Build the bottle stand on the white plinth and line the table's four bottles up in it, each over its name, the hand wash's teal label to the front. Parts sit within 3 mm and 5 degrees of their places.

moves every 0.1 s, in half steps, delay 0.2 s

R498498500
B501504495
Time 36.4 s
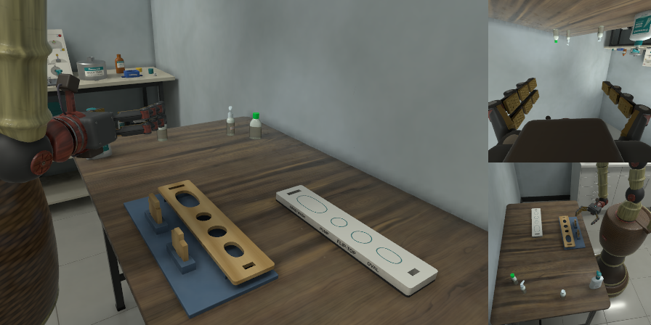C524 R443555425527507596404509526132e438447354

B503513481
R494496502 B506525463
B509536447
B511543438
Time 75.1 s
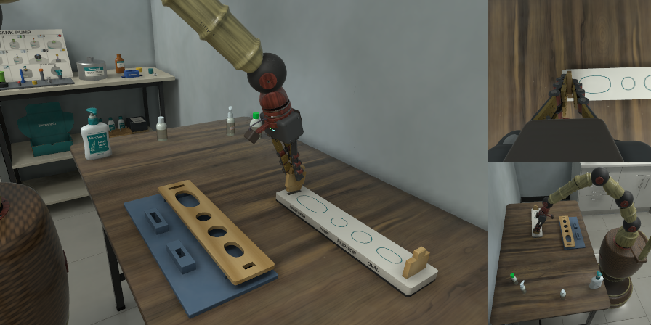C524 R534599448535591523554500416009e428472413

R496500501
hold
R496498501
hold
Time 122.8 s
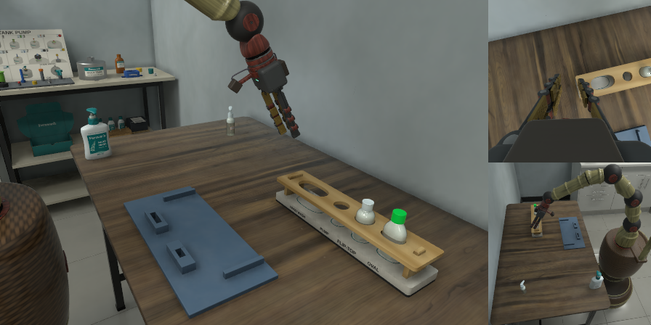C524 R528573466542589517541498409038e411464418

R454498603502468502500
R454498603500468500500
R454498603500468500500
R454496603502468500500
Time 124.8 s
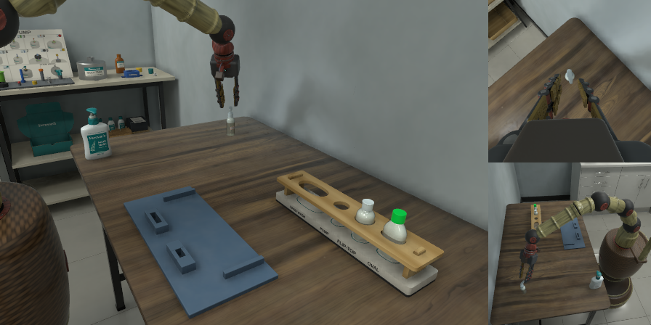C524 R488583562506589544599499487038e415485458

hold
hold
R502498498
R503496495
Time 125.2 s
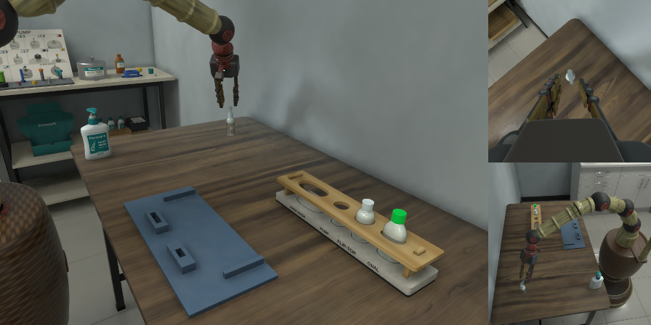C524 R487583562506589545599499487038e415485458

hold
hold
hold
R501514506502496500500
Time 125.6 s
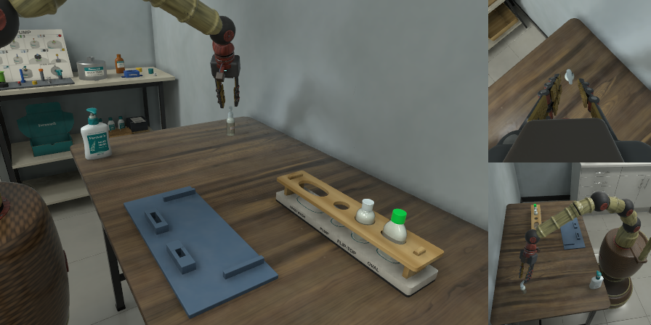C524 R488583561506589545599499487038e415485458

R502534518502492502500
R503548524502492502500
R503544524502496502489
R502532516
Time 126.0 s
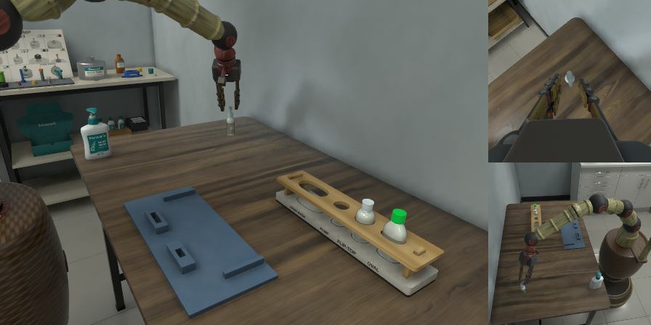C524 R489589565504589546600500491038e418491461

R500520510
R499508504
hold
hold
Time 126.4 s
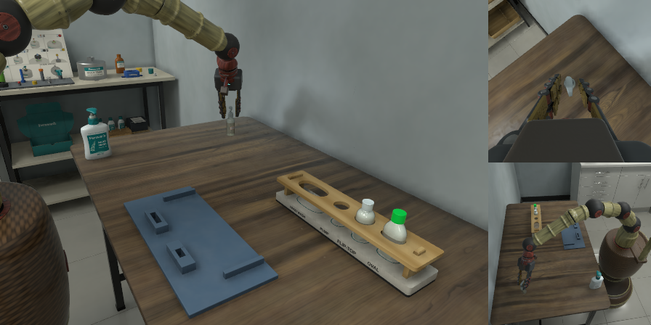C524 R489595568503589546600501492033e420495463

R499496496500500500486
hold
R500496498
hold
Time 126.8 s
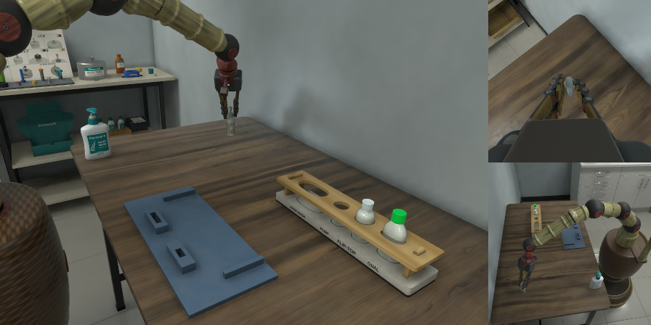C524 R489595568503589546600501492020e420495464

hold
hold
hold
hold
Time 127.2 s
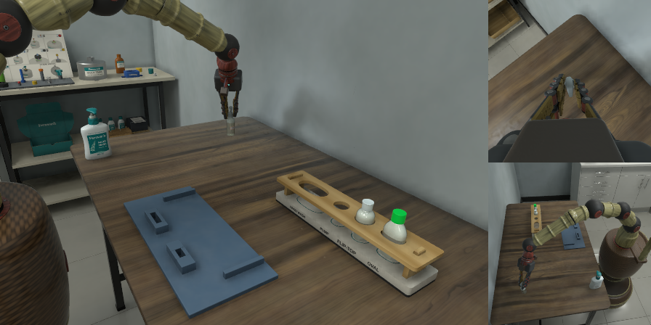C524 R489595568503589546600501492020e420495464

R497494497
hold
hold
hold
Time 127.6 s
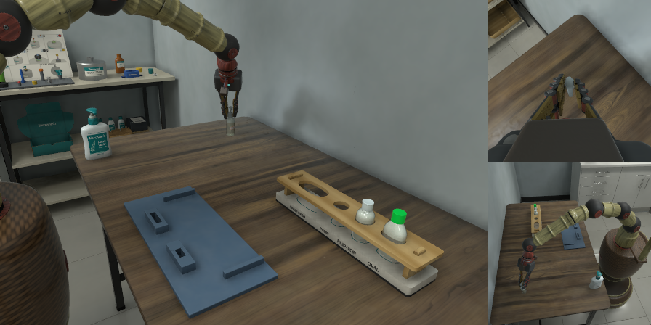C524 R489595568503589546600501492020e420495463

R501478496502502500500
R504458489502506500500
R512438464500514500500
R523434437500520500500
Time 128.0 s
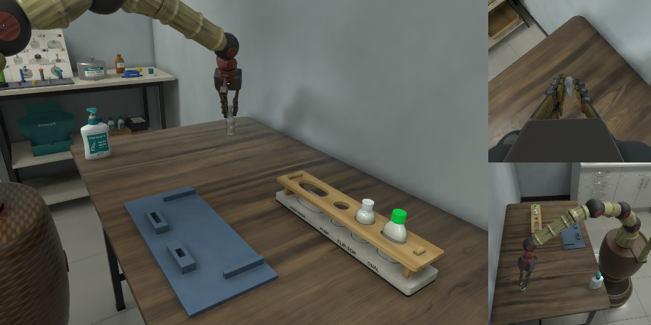C524 R490590567505588547599501488020e419493462

R534442414500524500500
R539458401498526500500
R542470396498528500500
R542476396498528500500
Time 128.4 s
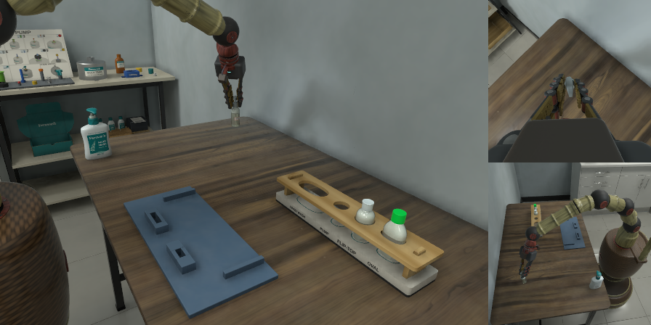C524 R496581551512588546596500473020e416482452

R542482394500528500500
R544484394500528500500
R543486392498528500500
R543486392498526500500
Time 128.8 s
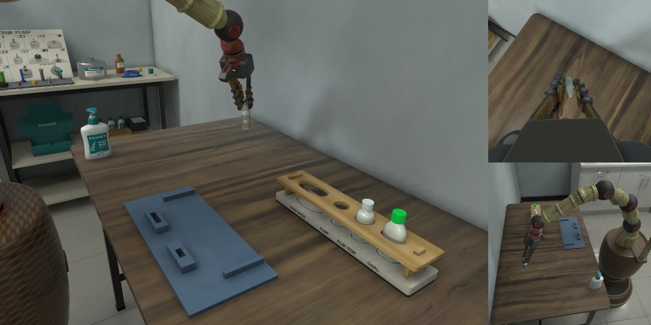C524 R505577530521588543589501454020e414474441

R544486394498526498500
R544486394500528498500
R544486394500528500500
R543488392498528500500
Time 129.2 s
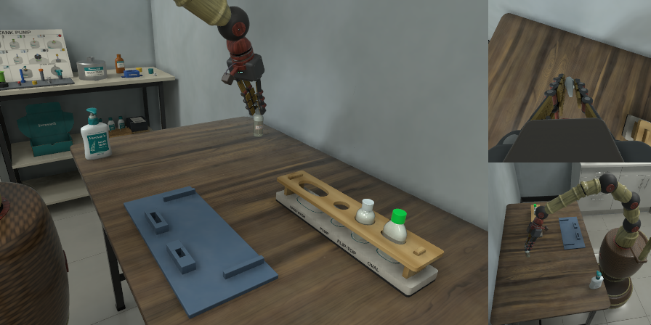C524 R514575508529588537578500438020e413469431

R543488392498528500500
R541488392500528500500
R543486392500528500500
R544486394498528498500
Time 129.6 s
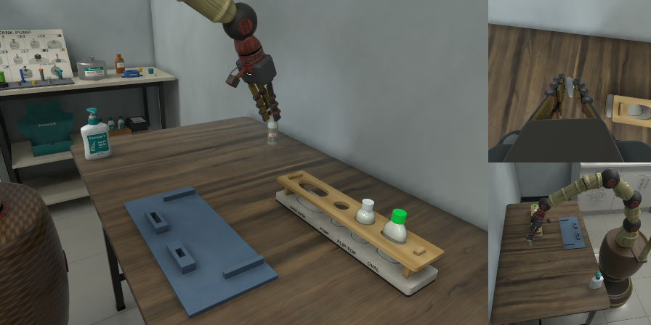C524 R523573485536588531564501423020e413466423

R542488394498528498500
R542488394498528500500
R541488392500526500500
R542488394500526500500
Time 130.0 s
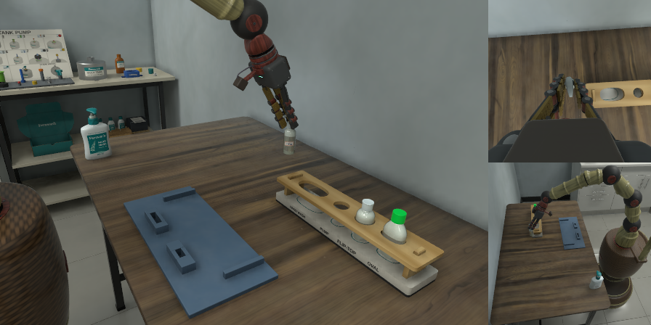C524 R533571463541588523547501412020e414465416

R542488394500528498500
R542488394498528498500
R542492394498528500500
R542498396500528500500
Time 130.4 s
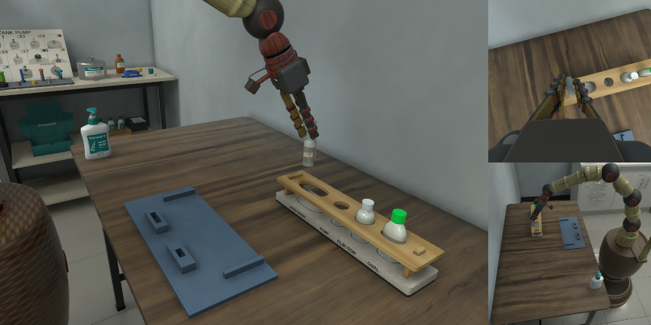C524 R542569440545588515530501404020e417466409

R541508399500528498500
R536518406498526498500
R525528431498522498500
R515534460500516498500
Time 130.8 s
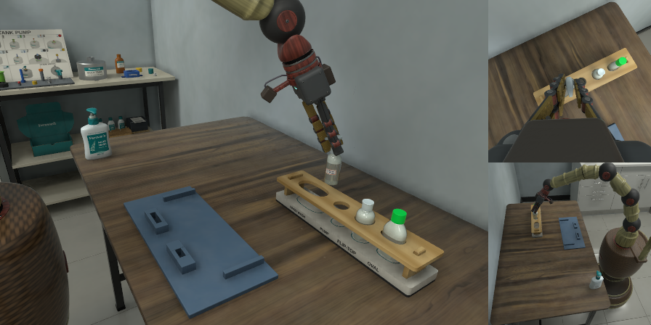C524 R552572417547588505508501400020e422469404

R505522485
hold
hold
hold
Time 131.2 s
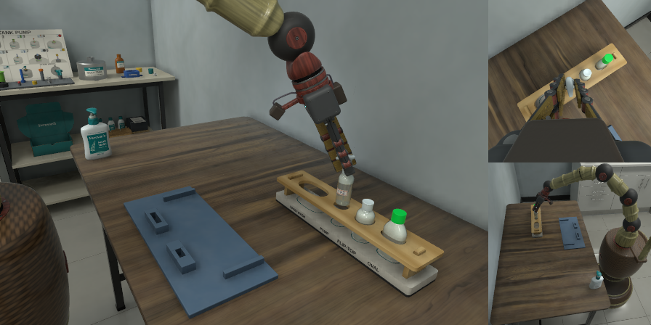C524 R554576413547588502503501400020e425471403

hold
R498498502
R497498505
hold
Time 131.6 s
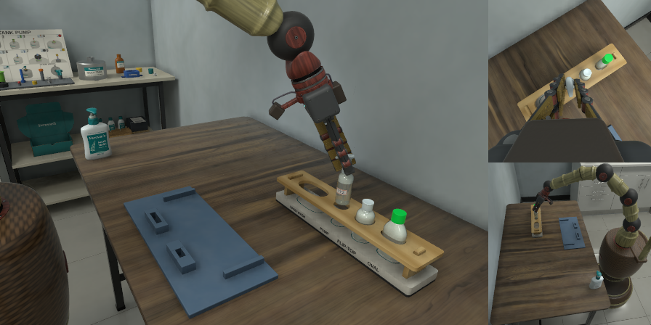C524 R553576414547588502503501400020e425471403

hold
hold
R500498502500500502500
R501502504
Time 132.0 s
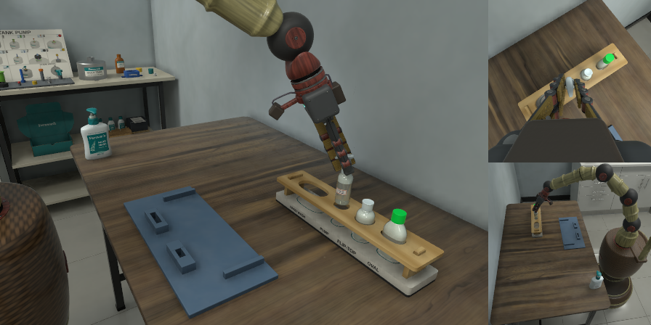C524 R553577414547588502503501400020e425471403

R501504504
R498504502
R496506501
R496512499
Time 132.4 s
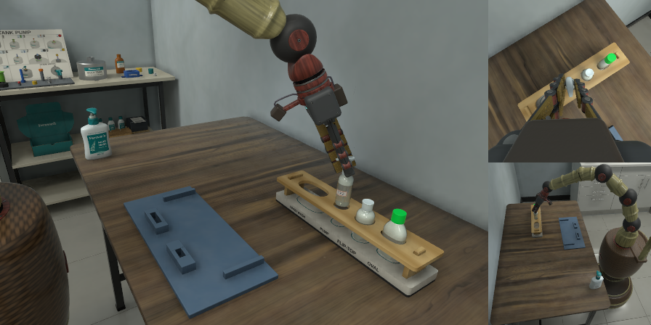C524 R554578415546589502503501400020e427472403

R498524498
R498532500
R498534500
R496528501
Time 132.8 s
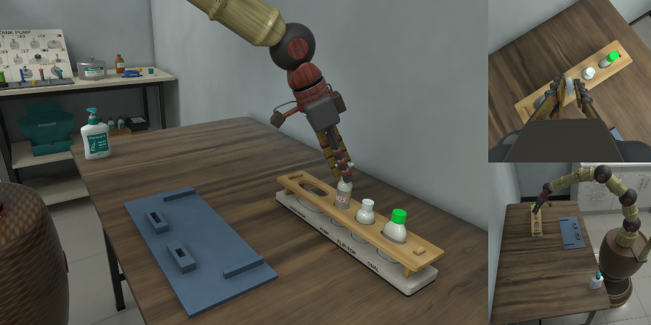C524 R554584415546589502503501400020e428474403

R496520501
R496512501
R498506500
R498504500
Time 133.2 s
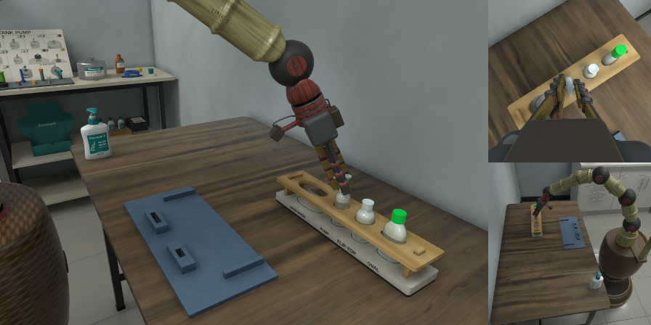C524 R554589415546589502503501400020e430476404

hold
hold
hold
hold
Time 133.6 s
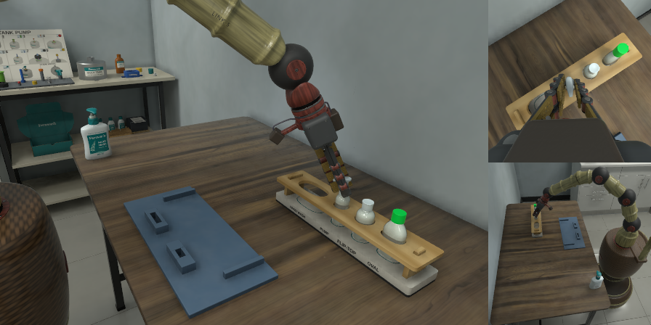C524 R554590415547588502503501400020e430477404

R498498500500500500516
hold
hold
hold
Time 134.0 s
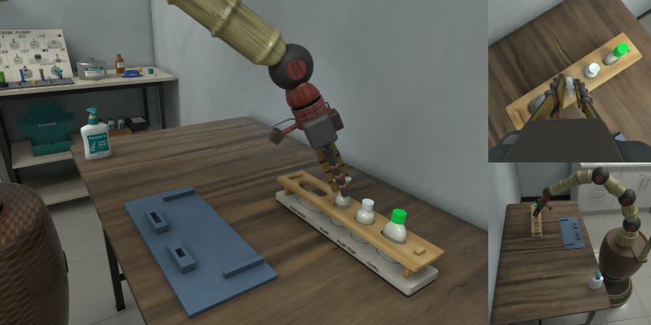C524 R554590415546589502503501400020e431477404

hold
hold
hold
hold
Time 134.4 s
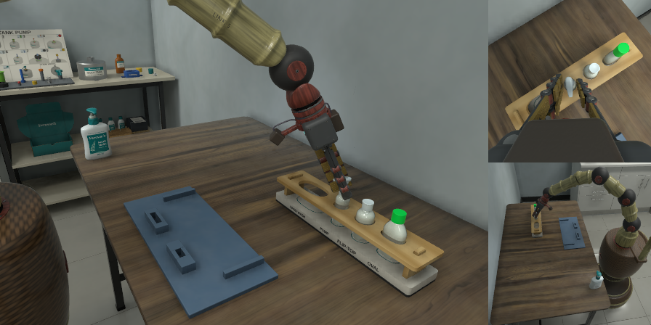C524 R554590415546589502503501400036e431477404

R490484500
R479464499
R467438499500500500528
R455416502
